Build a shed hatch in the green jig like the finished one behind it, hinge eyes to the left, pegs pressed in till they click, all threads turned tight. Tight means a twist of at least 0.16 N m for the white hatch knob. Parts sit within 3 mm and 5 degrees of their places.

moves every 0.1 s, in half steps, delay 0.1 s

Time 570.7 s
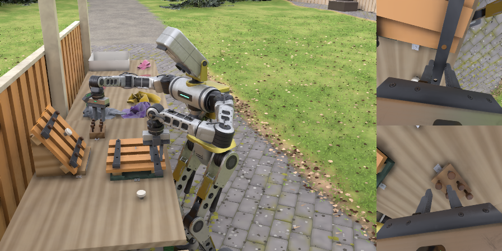C522 R380681716500600500407500536036e409642780 L466681607500600500599500515027e531643581

L481492598e443480509
L482498596e438486514
L485506587e444500514
L486514575e447506518
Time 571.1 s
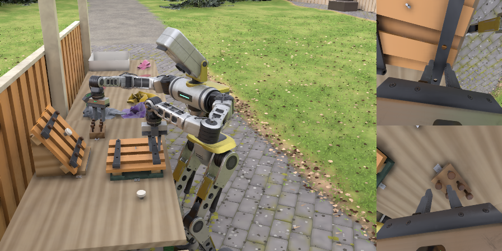C522 R380681716500600500407500536036e409642780 L462681628500600500599500515027e518640584

L489520554
L493522534
L498512517
L499502504500498502500
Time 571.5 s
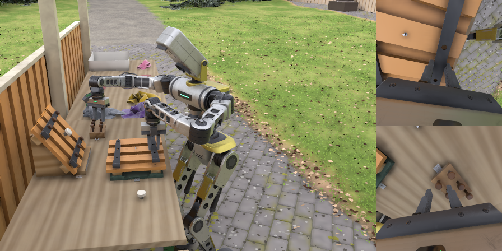C522 R380681716500600500407500536036e409642780 L460685637500600500599500514027e511642587

hold
L500496500500500500500
R500502500 L500498500
R502516500 L498508500
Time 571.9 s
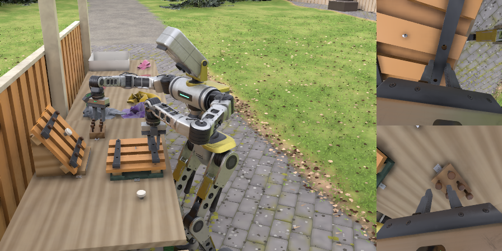C522 R380681716500600500407500536036e409642780 L460685637500600500599500515027e512642587

R502528500 L498516500
R502530502 L500514500
R500526502 L500508500
R500516500
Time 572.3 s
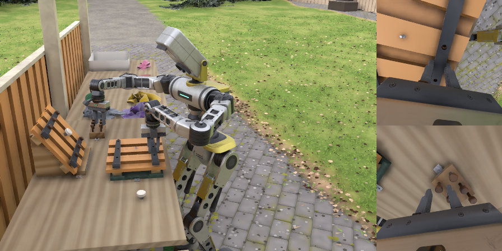C522 R380687716500600500407500536036e410643781 L460689637500600500599500515027e512644587

R500508500 L500500500
hold
hold
R500500500500500500464 L500500500500500500518
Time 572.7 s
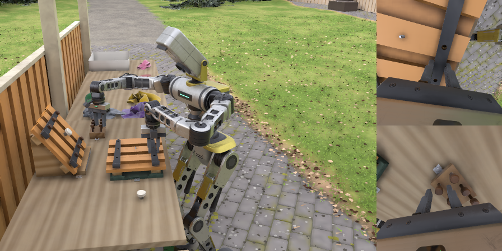C522 R380688716500600500407500536036e410644781 L460689637500600500599500515027e512644587

hold
hold
hold
R500496500 L502498500
R500478500 L503480497
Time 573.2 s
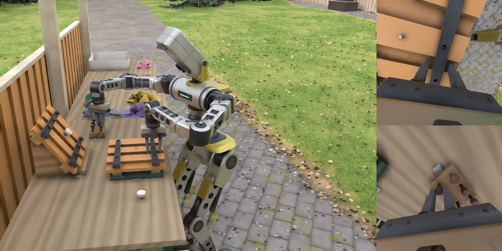C522 R380688716500600500407500536018e410644781 L460689637500600500599500515045e512644587

R501458496 L508462490
R513446475 L522464462
R524446452 L536474431500500500510
R534458431 L533482411
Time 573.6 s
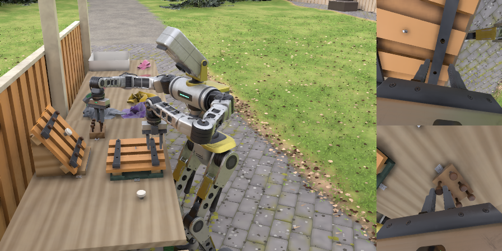C522 R382679712500600500407500536018e407642775 L464682631500600500599500515046e520641584

R541474419e474488438 L522486405
R543480415e475476434 L509490404
R542480413e479470431 L499494402
R545482414e484466430 L491500402e518494498
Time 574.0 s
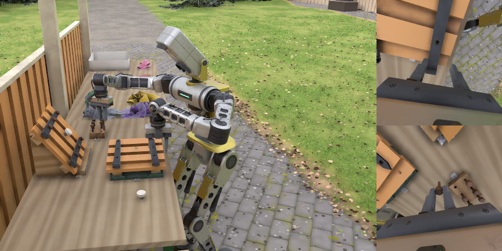C522 R391673694500600500407500536018e401638760 L467680610500600500599500515055e533640581

R545482414e488464427 L483504403e508494498
R543480415e494462426 L477514407
R543480415e499460422 L473520408
R543482415 L470526410
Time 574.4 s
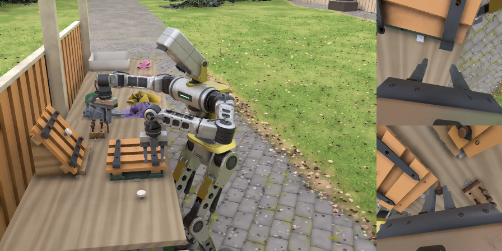C522 R400668675500600500407500537018e400629743 L463681588500600501599500515055e533639581

R542484413 L466526413
R544490412 L468528421
R543496415 L471530433498500500500
R538506422 L477530450
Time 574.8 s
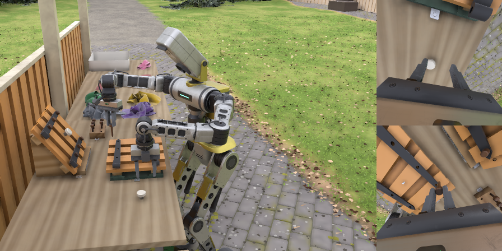C522 R410666656500600501407500536018e403627723 L457687570500600501599500515055e526641582

R534514433 L482526467
R524522452 L491514486
R514524470
R508516488e504500491
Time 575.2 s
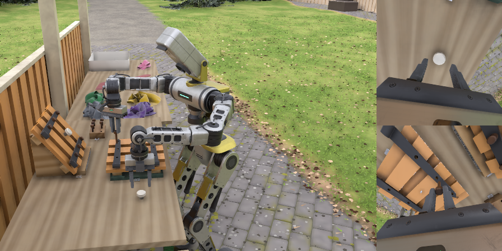C522 R416669643500600500407500536018e407628712 L454691564500600500599500515055e523642583

R502506498
hold
hold
R498510502498500502500
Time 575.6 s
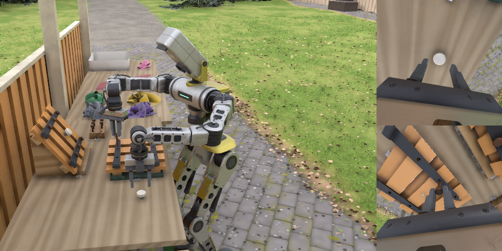C522 R417670642500600500407500536018e407628712 L454691564500600500599500515055e523642583

R498522502497500505500
R498530502
R500534502
R500540500
